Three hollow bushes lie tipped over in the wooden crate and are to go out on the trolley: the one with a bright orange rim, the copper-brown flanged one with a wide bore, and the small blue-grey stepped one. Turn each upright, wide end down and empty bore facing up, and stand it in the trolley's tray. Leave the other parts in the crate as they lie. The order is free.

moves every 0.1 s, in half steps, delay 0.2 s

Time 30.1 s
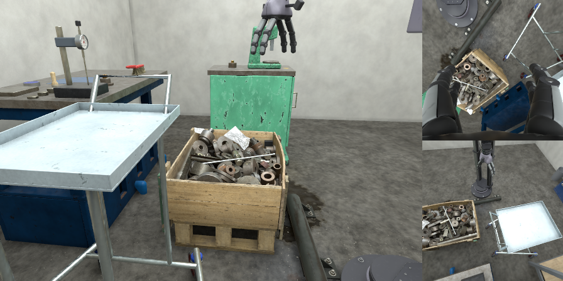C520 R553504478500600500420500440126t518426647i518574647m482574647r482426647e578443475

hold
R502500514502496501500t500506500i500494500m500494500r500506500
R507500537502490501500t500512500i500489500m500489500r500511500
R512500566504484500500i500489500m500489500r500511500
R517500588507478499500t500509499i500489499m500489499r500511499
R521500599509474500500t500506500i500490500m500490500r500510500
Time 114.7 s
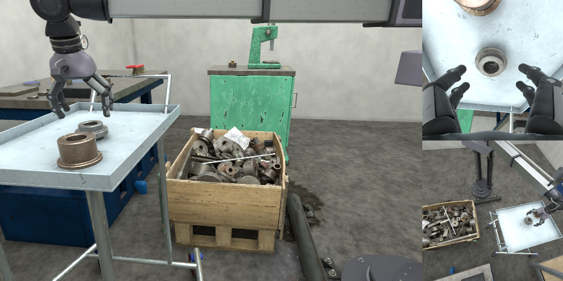C520 R423535419499597525400501492092t519446646i518554647m482554647r482446647e448477409

R500444500e500454500
R500442500e500454500
R500444500e500454500
R500450500e500454504
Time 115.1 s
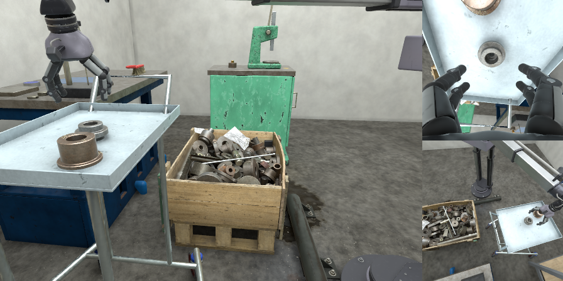C520 R423525419499597525400501492092t519446646i518554647m482554647r482446647e448467409

R500462500e499462506
hold
hold
hold
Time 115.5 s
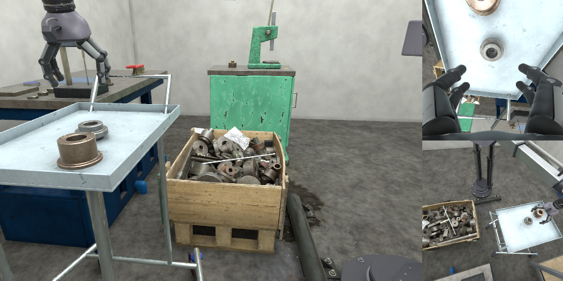C520 R423516419499597524400501492092t519446646i518554647m482554647r482446647e448457409

hold
hold
R510500512498508504500t499505500i500495500m500496500r500505500
R521500526498516508500t499507501i500490501m500490501r500510501
R533498543498526513500t500502500i500498500m500498500r500502500
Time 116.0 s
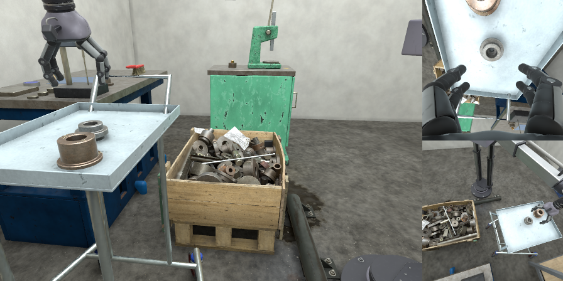C520 R423517420499597524400500494091t519446646i518554647m482553647r482446647e448457410

R540498551497534514500t500503500i500493500m500493500r500507500
R544500555497536516500t500512499i500481498m500481498r500519498
R544500555495536515500t500499500i500500499m500500499r500500499
R544500555495536515500t500497500i500506500m500506500r500494500
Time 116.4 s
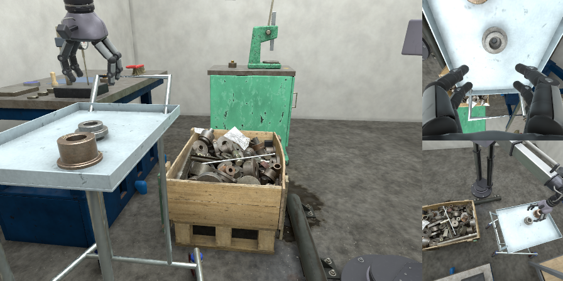C520 R431517429494597522402490516074t518453647i518544647m482544647r482456647e459457420

R543500554495538515500
R543500557495538515500
R543500554495536515500
R543498554496536513500
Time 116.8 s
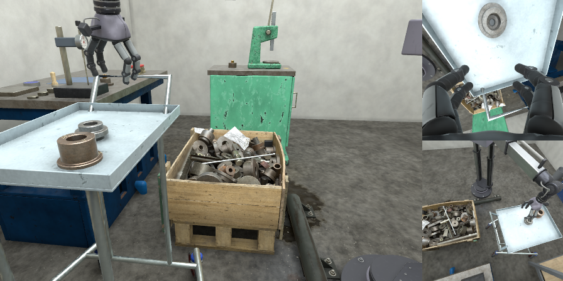C520 R440517441489597521411481542082t518451647i518549647m482549647r482451647e471457431

R543498557495536515500
R543498557495536515500
R543498554495536515500
R543498554493536514500
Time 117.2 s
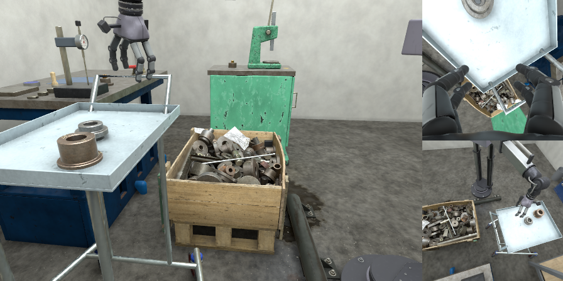C520 R448516452484597520427474564083t518450647i518549647m482549647r482451647e483457442

R542498556493536514500
R543496557493536514500
R542496556493536514500
R543496557493536514500
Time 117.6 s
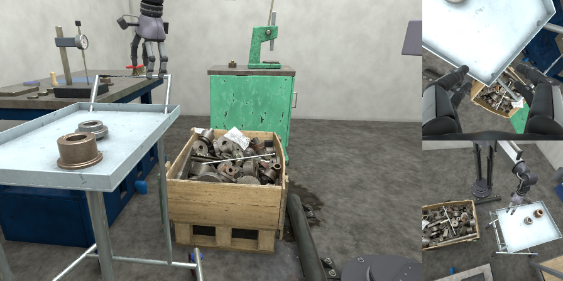C520 R456516463480596520446472579083t518450647i518549647m482549647r482451647e492457450

R543496557493536514500
R542496556491536513500
R543496559490538515500
R543496559491536513500
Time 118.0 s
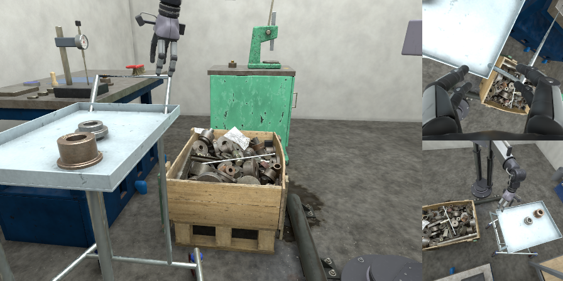C520 R465515476475594521475473593083t518450647i518549647m482549647r482451647e506457462

R543494557493536514500
R541494558493536514500
R543494559490536515500
R543494559490536515500
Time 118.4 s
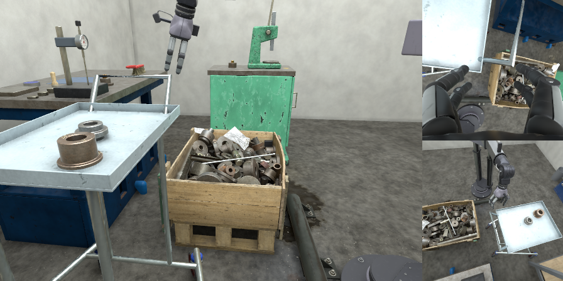C520 R473514486471593522499477597083t518450647i518549647m482549647r482451647e514457470

R543494557491536513500
R543494559491536513500
R544494561490536515500
R542494560490534515500
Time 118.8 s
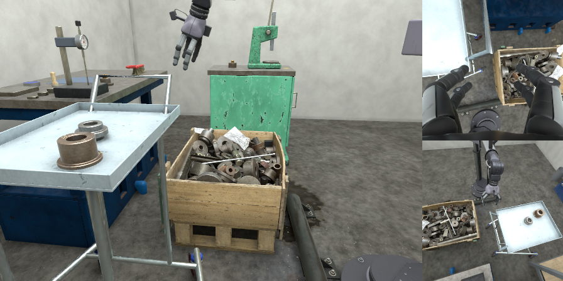C520 R481513498467591524527485595083t518450647i518549647m482549647r482451647e525457479

R543494559490536515500
R543494559490536515500
R544494560490536515500
R544494560490534515500
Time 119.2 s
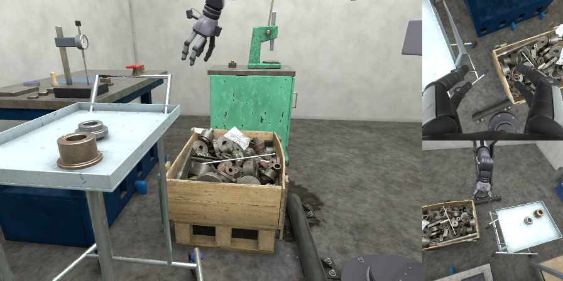C520 R490512511463589526551496586083t518450647i518549647m482549647r482451647e536457489

R542494560490534515500
R544494561490536515500
R544494561492536516500
R544492560492534516500
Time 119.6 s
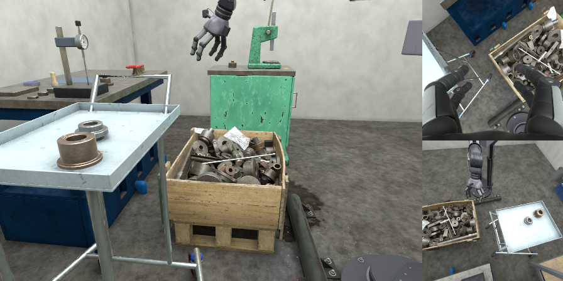C520 R500510525460587529573511568083t518450647i518549647m482549647r482451647e549457500

R545492562489534517500
R545492562489534517500
R545492562490536515500
R545492562490536515500
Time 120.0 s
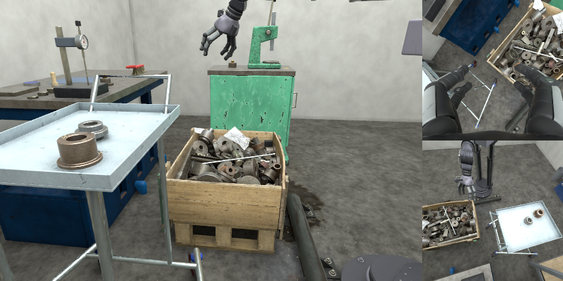C520 R508509536458585532584523550083t518450647i518549647m482549647r482451647e556457507

R547492563489536517500
R546492565491534518500
R547492563491534518500
R547492563491534518500
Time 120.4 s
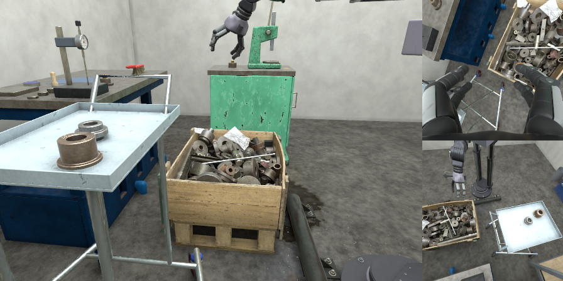C520 R519507551456582538590538522083t518450647i518549647m482549647r482451647e568457518

R545492562491532518500
R539492552493528514500
R530494539495522511500
R518498522497512505500
